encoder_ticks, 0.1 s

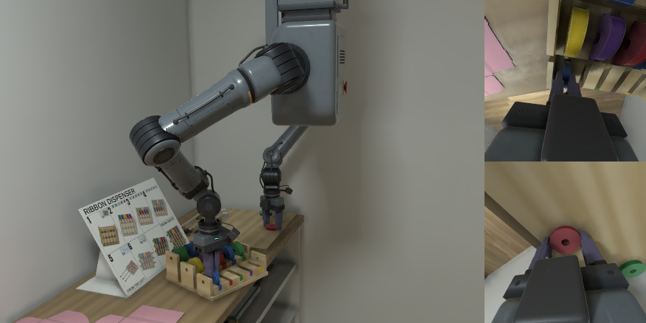R joints -1 68 -51 96 -39 -26 33, 227 -437 23, 0 0 -100, 87 -49 0, 57. L joints 61 33 -118 107 -53 -35 130, 268 155 76, 0 0 -100, -47 -88 0, 12. Torso joints 760. Base. Camera -230 1409 677, 29 -94 -20, -96 -29 -3
2036,2821,1462,3135,1603,1747,2419,57,2747,2423,704,3267,1448,1652,3532,12,760,0,0,2048

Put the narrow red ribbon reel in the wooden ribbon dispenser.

2027,2844,1468,3161,1607,1754,2430,47,2747,2422,704,3267,1448,1652,3533,22,760,0,0,2048
